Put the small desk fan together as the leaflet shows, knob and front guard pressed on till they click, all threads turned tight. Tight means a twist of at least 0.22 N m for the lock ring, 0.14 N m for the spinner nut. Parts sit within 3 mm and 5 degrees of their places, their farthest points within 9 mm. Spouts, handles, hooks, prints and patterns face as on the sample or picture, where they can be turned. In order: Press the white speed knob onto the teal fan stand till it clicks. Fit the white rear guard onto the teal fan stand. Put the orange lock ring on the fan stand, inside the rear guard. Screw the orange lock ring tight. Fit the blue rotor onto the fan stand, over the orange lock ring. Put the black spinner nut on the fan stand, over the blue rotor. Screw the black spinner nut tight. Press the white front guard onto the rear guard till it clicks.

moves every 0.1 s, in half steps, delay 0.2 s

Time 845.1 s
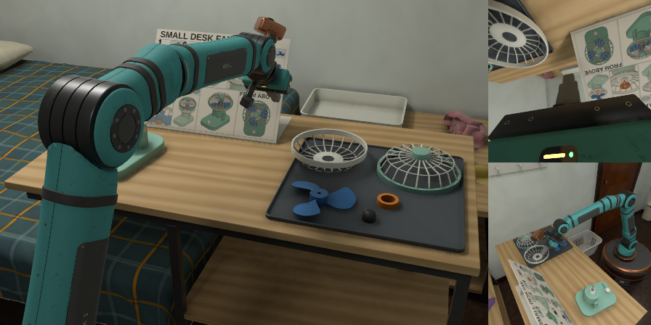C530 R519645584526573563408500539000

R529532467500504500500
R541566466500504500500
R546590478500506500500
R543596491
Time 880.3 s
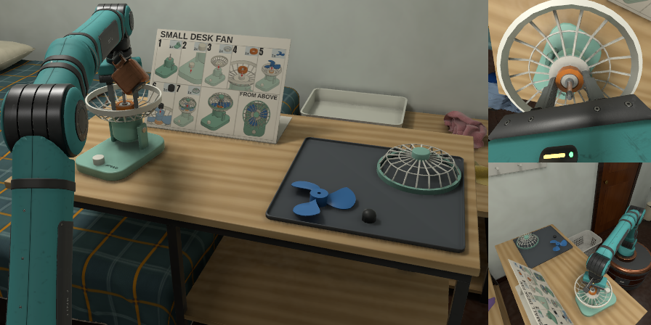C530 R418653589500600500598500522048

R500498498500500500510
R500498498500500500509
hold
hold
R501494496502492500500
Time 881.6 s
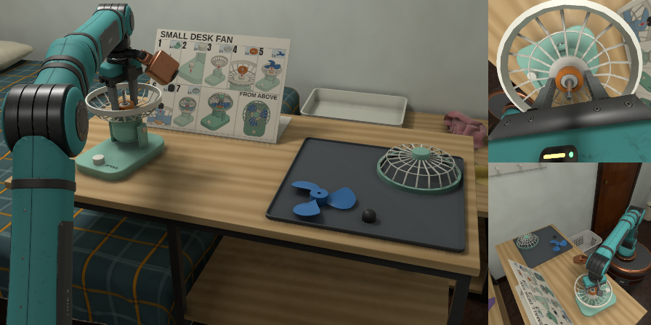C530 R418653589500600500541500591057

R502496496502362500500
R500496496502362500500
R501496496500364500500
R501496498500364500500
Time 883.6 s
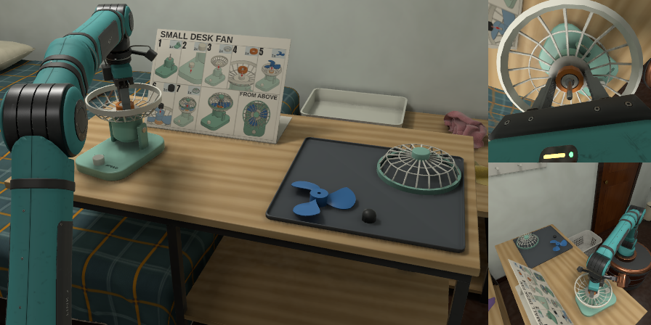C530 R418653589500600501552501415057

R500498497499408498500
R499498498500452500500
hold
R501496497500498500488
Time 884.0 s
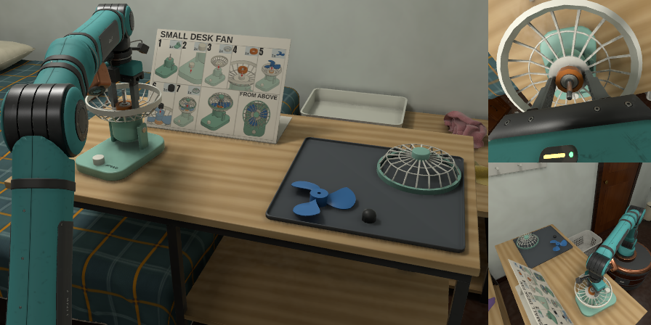C530 R418653589500600500594500467057

hold
hold
R501496498500500500495
R501496497500508500500
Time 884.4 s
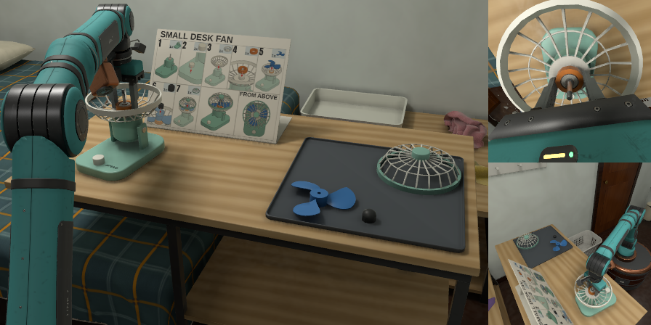C530 R418653589500600500595500470048

R501496498500546500500
R501496497500590500500
R501496497500622500500
R501496497500632500500
R500496497500636500500
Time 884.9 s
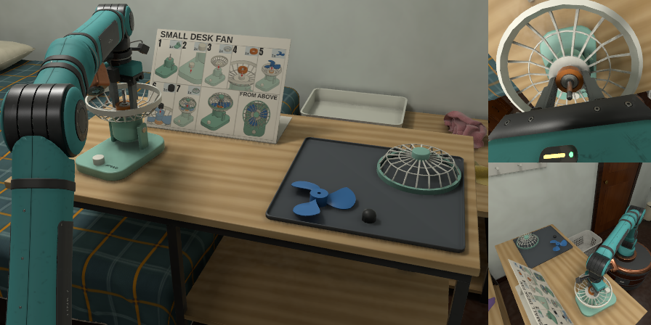C530 R418653589500600500581500441048

R500496497500636500500
R501496498500638500500
R500496498500638500500
R500496498500638500500
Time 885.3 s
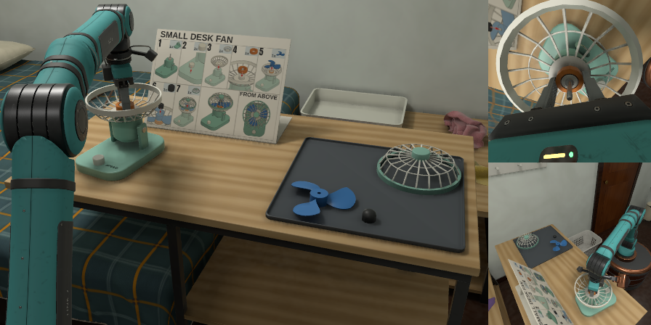C530 R418653589500600500513500401048

R502496498500638500500
R501496497500636500500
R501496497500636500500
R500496497500636500500
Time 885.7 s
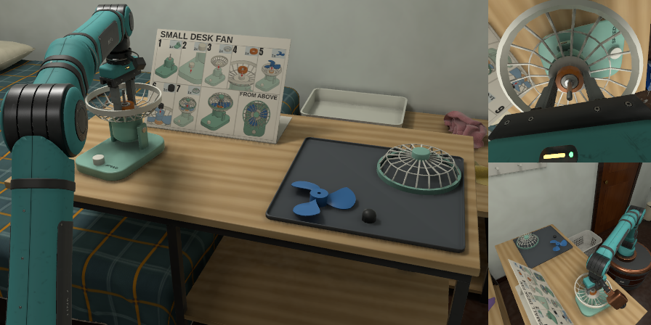C530 R418653589500600500436500423048

R499496497500638500500
R501496498500638500500
R500496498500638500500
R500496498500638500500
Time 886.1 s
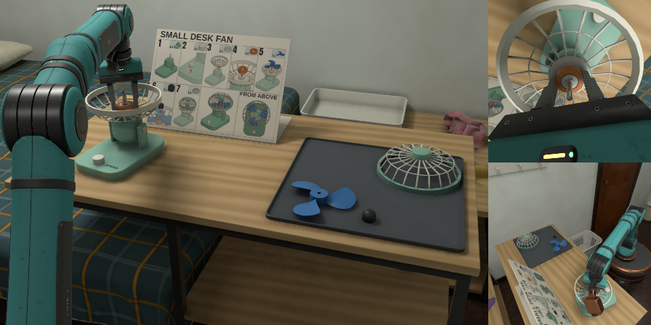C530 R418654589500600500400500494048

R501496498500638500500
R501496497501636502500
R500496497501636502500
R500496497500638500500
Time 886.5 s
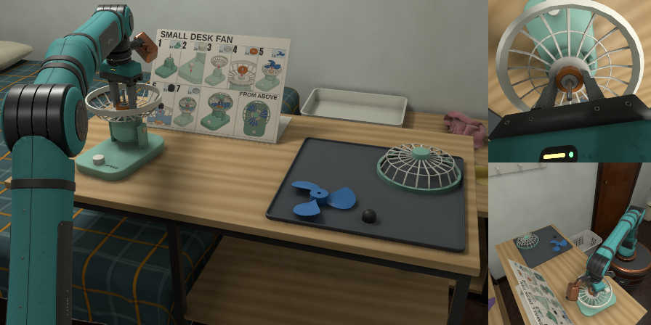C530 R418654589500600500428500570048

R499496497500638500500
R501496498500638500500
R500496498500636500500
R502496498500636500500
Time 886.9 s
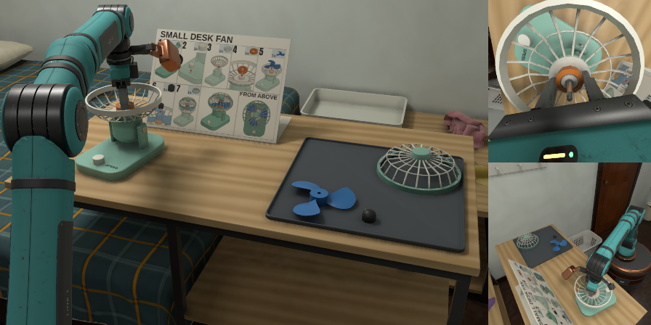C530 R418654589500600500502500600048

R501496497500638500500
R501496497500638500500
R500496497500630500500
R500496497500592500500
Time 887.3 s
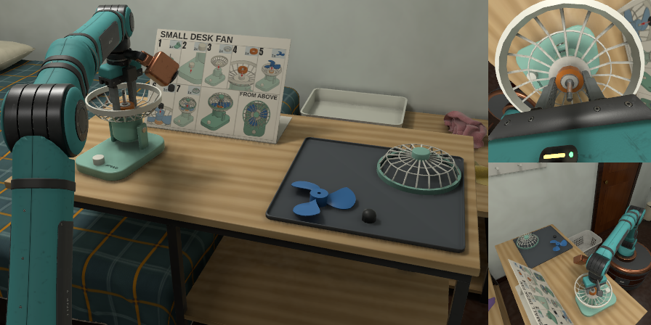C530 R418654589500600500575500567048

hold
R501496498500516500500
hold
hold
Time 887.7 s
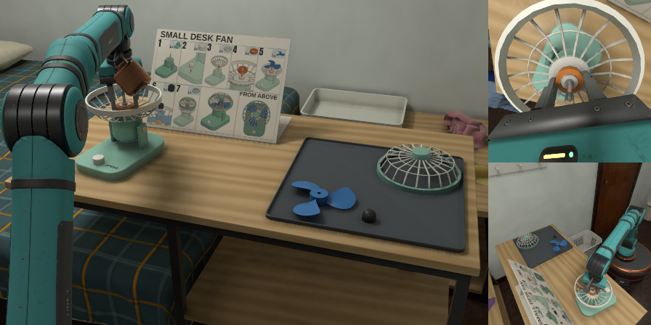C530 R418654589500600500597500522048

hold
R500496498500500500510
R500496498500500500509
hold
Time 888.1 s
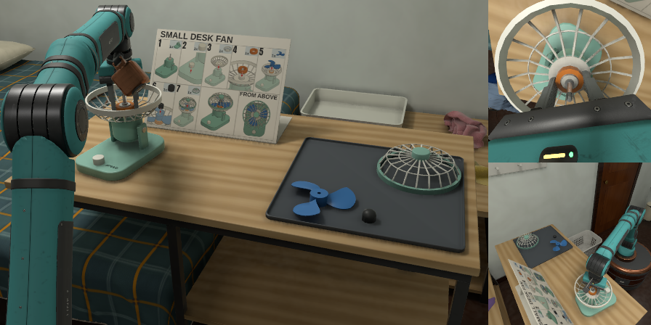C530 R418654589500600500598500522058

hold
R501496496500476500500
R501496496500434500500
R501496496500396500500
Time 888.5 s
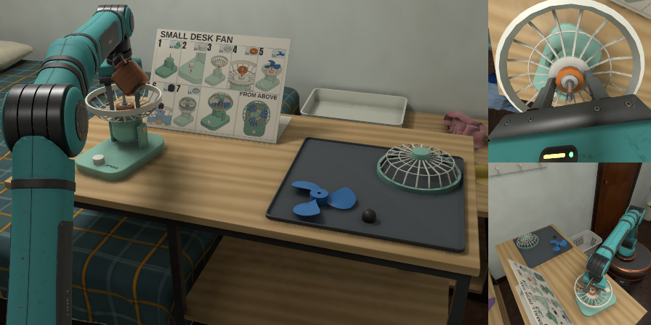C530 R418654589500600500597500525057

R501498498502378501500
R501498498502372501500
R500498497501370498500
R500496497502368499500
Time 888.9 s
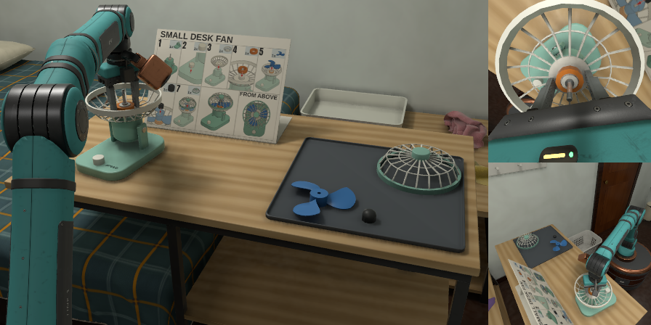C530 R418654589499600500562501579057

R501496497502368499500
R501496498502368499500
R502496498502370500500
R501496496502370500500
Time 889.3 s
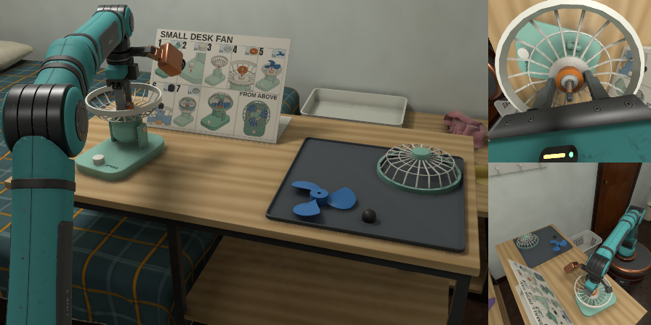C530 R418654589500600500487500599057

R501496496500370500500
R500496496500368500500
R500498497502368501500
R500498497501370502500
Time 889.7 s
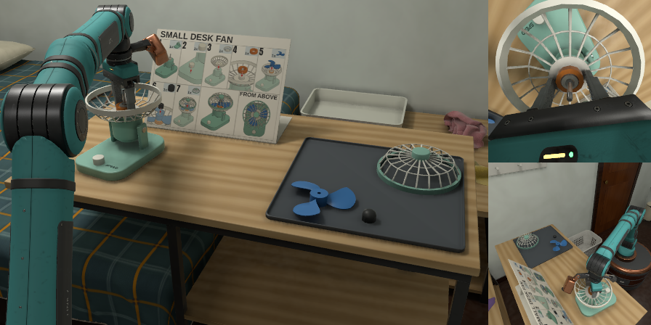C530 R418654589501600500421501561057

R501496497501370502500
R501496498500370500500
R500496498500368500500
R500496498500368500500
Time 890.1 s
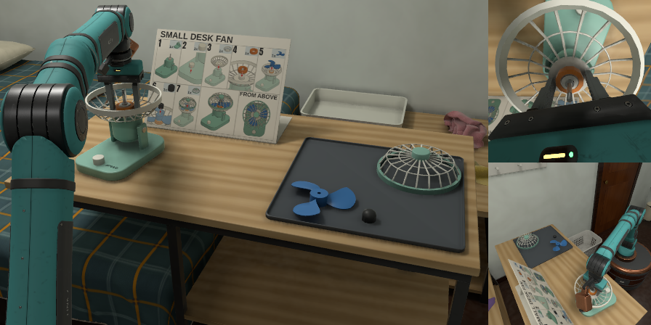C530 R418654589500600500401500488057

R501496498499370502500
R501496498499370502500
R501498498502370501500
R500498497501370502500
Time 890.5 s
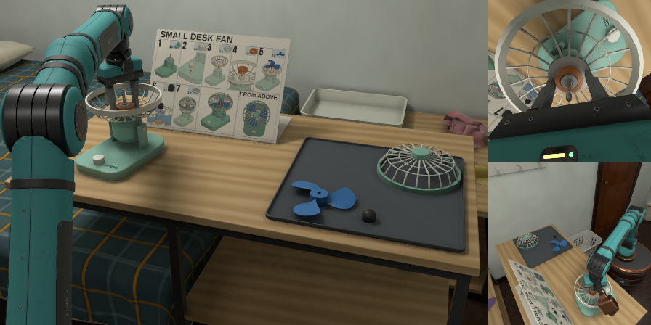C530 R418654589500600500439500421057

R501496497500370500500
R501496498500392500500
R502496498500434500500
hold
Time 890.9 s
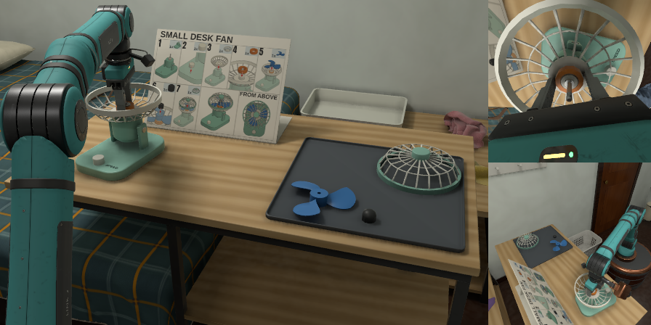C530 R418654589500600501509501400057

hold
R500496498498498500488
hold
R500498498500500500500
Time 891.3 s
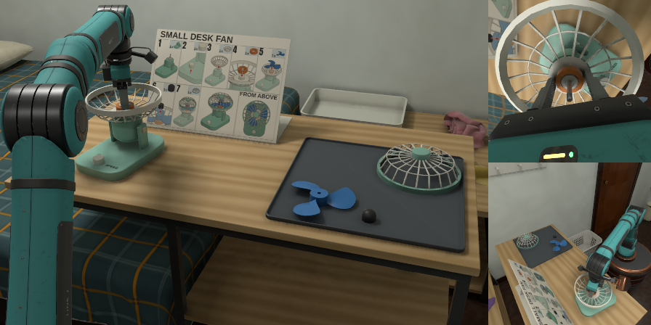C530 R418654589500600500522500402052

R500498498500502500495
R500498498500522500500
R500498498500560500500
R500498498500594500500
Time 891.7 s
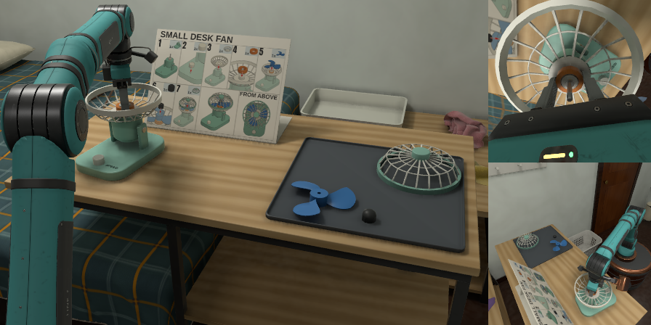C530 R418654589500600500519500402048

R500498498500612500500
R500498498500616500500
R500498498500618500500
R499498498500618500500
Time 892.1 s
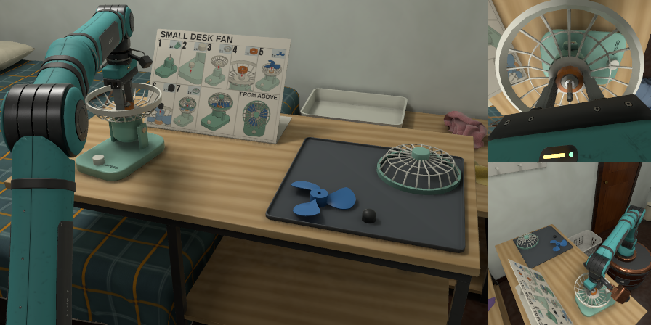C530 R418654589500600500460500408048

R501498497500618500500
R500498497500618500500
R500498497500620500500
R501498498500614500500
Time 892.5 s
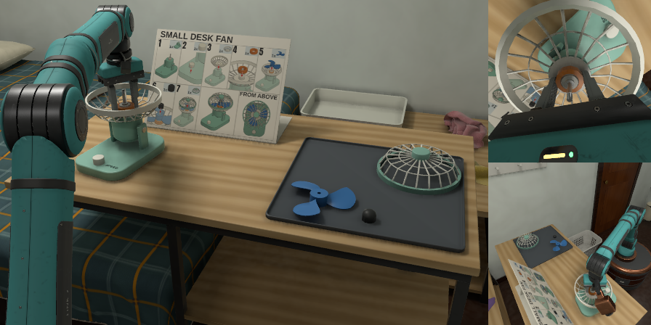C530 R418654589500600500410500456048

R501498498500604500500
R500498498500588500500
R500498498500576500500
R500498498500560500500
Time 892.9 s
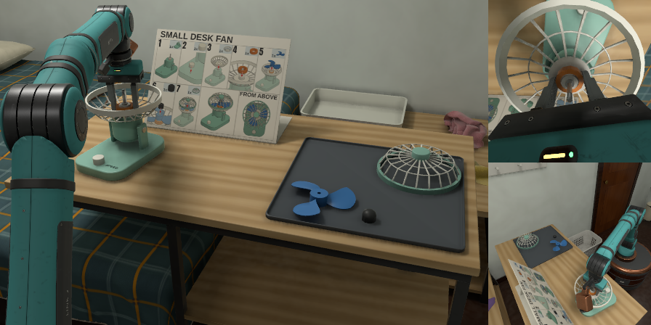C530 R418654589500600500402500518048

R501498498500546500500
R501498497500532500500
hold
hold
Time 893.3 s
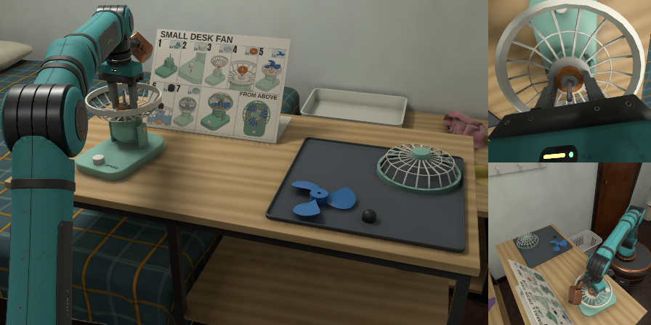C530 R418654589500600500411500545048

hold
hold
R501498497500506500512
hold
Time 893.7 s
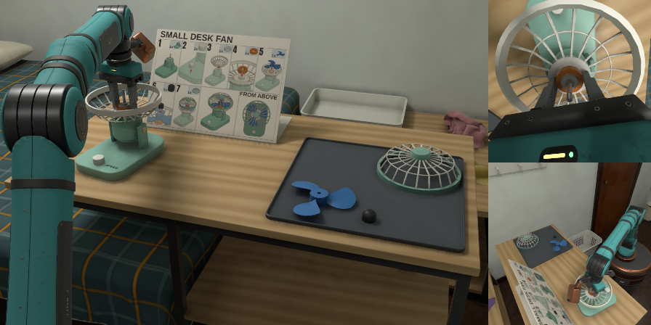C530 R418654589500600500412500547048

hold
hold
hold
hold
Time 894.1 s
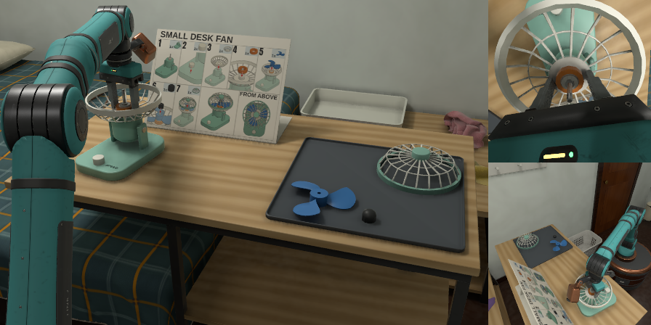C530 R418654589500600500413500549060

R501482497
R501466497
R506434494503500501500
R512408489504500500500
R528390477507500496500
